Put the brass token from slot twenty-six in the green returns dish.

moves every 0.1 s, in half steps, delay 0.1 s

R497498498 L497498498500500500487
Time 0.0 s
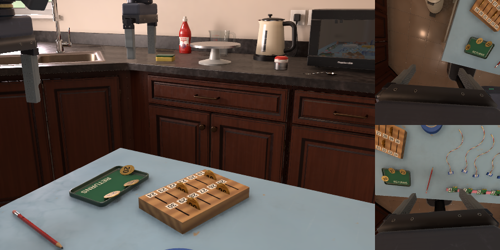C518 R437536381500600500466500406110e364456359 L474532500500600500466500406110e397460491

L503502486500502500500
R498498499 L513508468499504497475
L529518445498508495500
L538526425497512494465
L544530413495516493500
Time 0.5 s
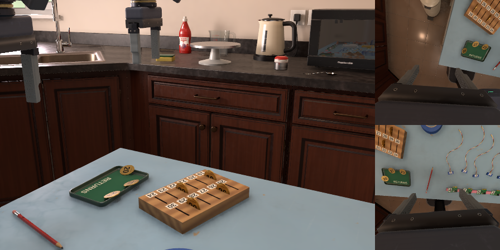C518 R437536381500600500466500406110e364457359 L478535491502600499462500407086e399461490

L547532407495516493481
L545532411495514493500
L545532411495514493487
L545532411494514490500
L547534412494514490488
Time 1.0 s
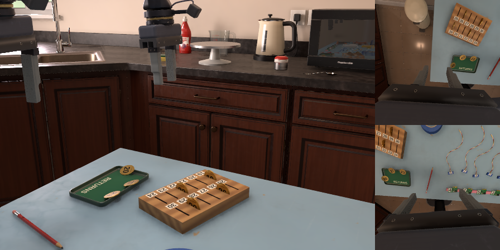C518 R437536381500600500466500406110e364456359 L492544467508599494449498414047e411466484

L547538412495514493500
L545538411495516493488
L544538417496514491500
L545542415496514491500
L544546417495514493500
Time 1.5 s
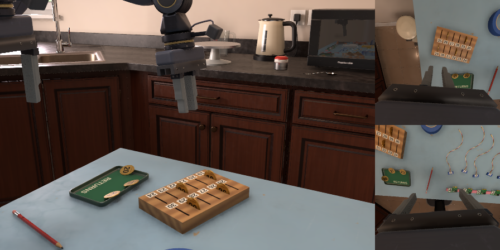C518 R437536380500600500466500406110e364456359 L505555443514598488438499422022e424474475

L542548420493514492500
L540550428495514493500
L533550441497512494500
L524544456498506495500
L516536475
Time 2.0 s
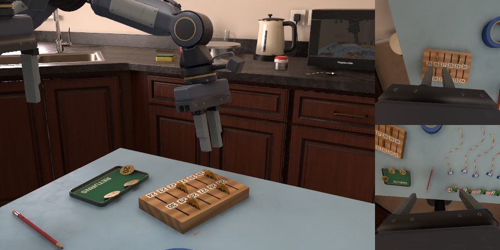C518 R437536380500600500466500406110e364456359 L516570423517597482429500430022e436488464

L507520488499500497500
L500508496
hold
hold
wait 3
L497496501
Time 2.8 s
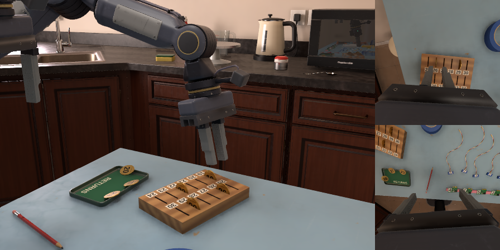C518 R437536380500600500466500406110e364456359 L518574421518597482429500430022e439492462

hold
L496496500
hold
hold
L503510499
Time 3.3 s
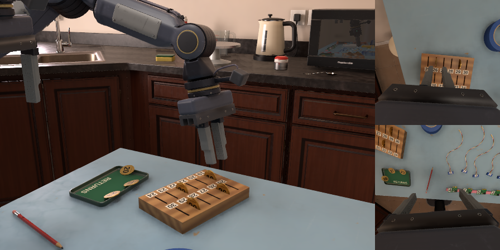C518 R437536380500600500466500406110e364456359 L518573421518597482429500430022e438492462

L506522501500502500500
L506530501
L505532498
L505534496
L503532495
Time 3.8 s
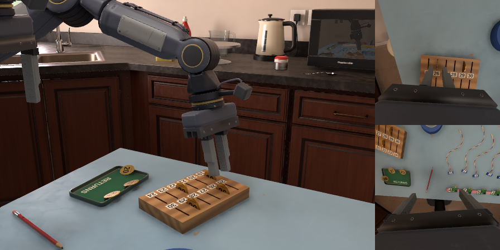C518 R437536380500600500466500406110e364456359 L520581421518597482428500431022e441497461

L500528496
L500522496
L499514497
L501508498
L500502500
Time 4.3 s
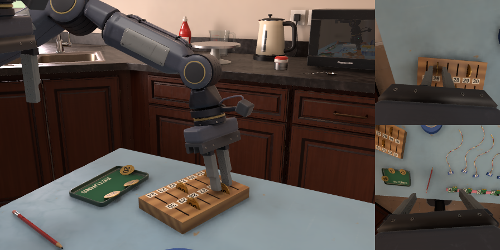C518 R437536380500600500466500406110e364456359 L521587420518597482428500431022e443501460

hold
L497498498500500500478
hold
hold
L497498501
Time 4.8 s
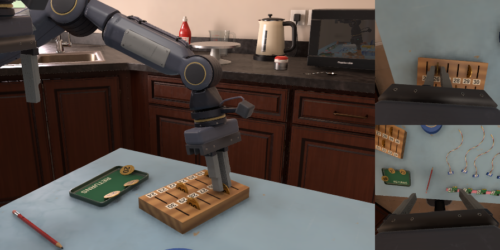C518 R437536380500600500466500406110e364456359 L521588420518597482428500431007e443502460

hold
hold
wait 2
L498490499
L498482499
L498470499
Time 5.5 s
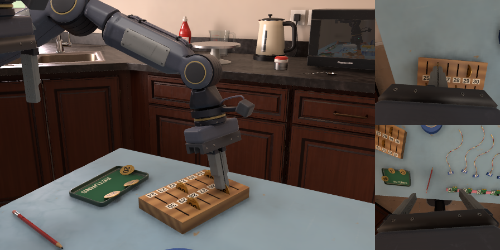C518 R437536380500600500466500406110e364456359 L521587420518597482428500431001e443501460

L497462501
L492450502
L482442504497500501500
L450446511492500507500
L420462520487500516500
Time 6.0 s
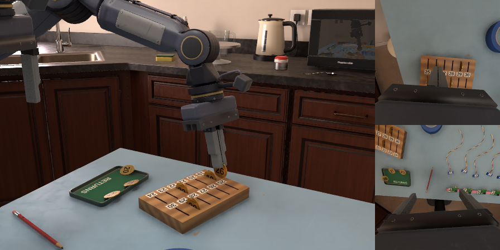C518 R437536380500600500466500406110e364456359 L518575421517596480428499431001e440495461

L405476522482500520500
L399490521481500522500
L401500521481500522500
L399504521479500521500
L400510522479500521500
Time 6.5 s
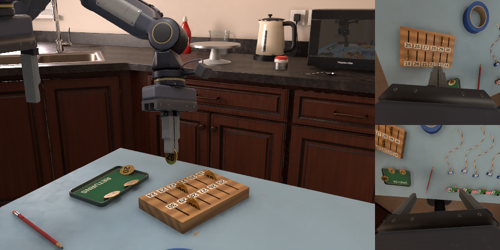C518 R437536380500600500466500406110e364456359 L493571427501593464431475433001e430481477

L400516522481502522500
L403522521481502522500
L407528519481500522500
L418534516482500520500
L436536512484500516500
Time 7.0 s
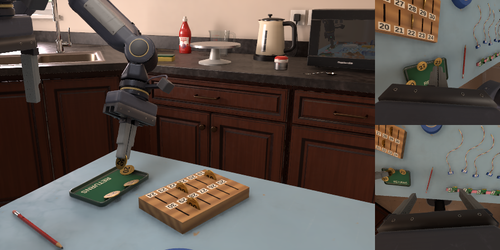C518 R437536381500600500466500406110e364456359 L467577432484584448438450440001e423479492

L456534510490500510500
L471526507494500506500
L485512503
hold
hold
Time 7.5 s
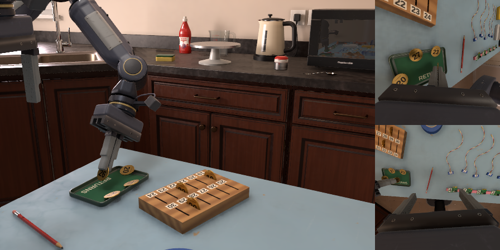C518 R437536381500600500466500406110e364457359 L458584434478579442441442443001e423483497

L498514499503502499500
L498526499
L498524499
L500514500
L498506499
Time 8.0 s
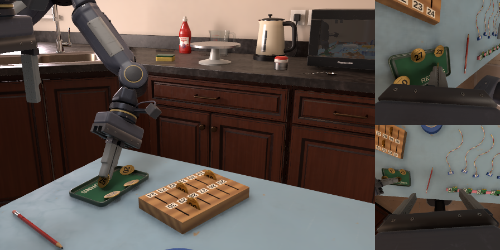C518 R437536381500600500466500406110e364457359 L459588434478579443441443443001e425485497

hold
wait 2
L498498499501500498514
hold
L498498499500500500500
hold
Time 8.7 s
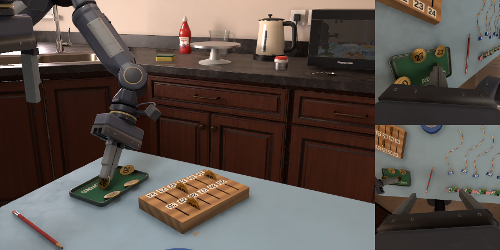C518 R437536381500600500466500406110e364456359 L459589434478580444440443443001e426486497

hold
hold
L501494503
L507490508
L513482514
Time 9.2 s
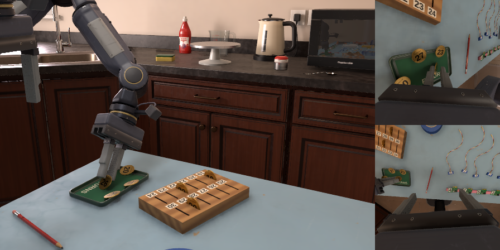C518 R437536381500600500466500406110e364456359 L459589434478579443441443443015e426486497

L517474519
L519456520500500500532
L518436517
L514424512500500500540
L509418509500500500540
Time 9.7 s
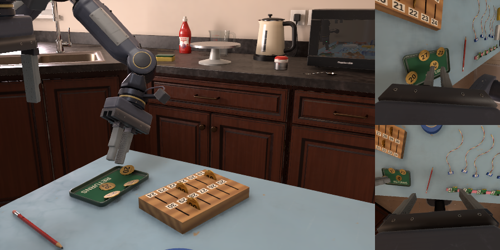C518 R437536381500600500466500406110e364456359 L464579439478579443441443443015e422482498

L503424506500500500540
L501438503500500500540
L500462500500500500540
L498482499500500500540
L498496499500500500540
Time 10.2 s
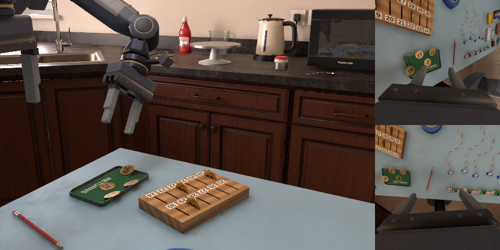C518 R437536381500600500466500406110e364457359 L466562441478580443441443443063e415474497

L498500499500500500533
hold
hold
hold
hold
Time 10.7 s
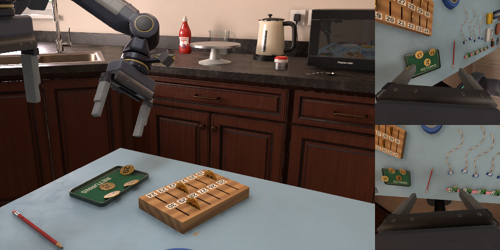C518 R437536381500600500466500406110e364457359 L466561441478579443441443443110e415474497

hold
L497498498
hold
hold
hold
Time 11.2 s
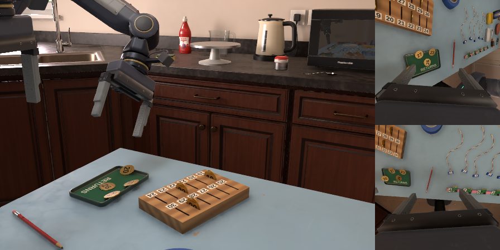C518 R437536381500600500466500406110e364456359 L466561441478579443441443443110e415474497

hold
hold
hold
hold
hold
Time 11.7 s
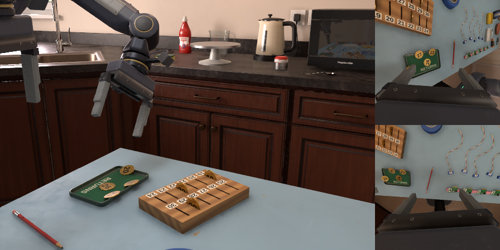C518 R437536381500600500466500406110e364456359 L466561441478579443441443443110e415474497

done
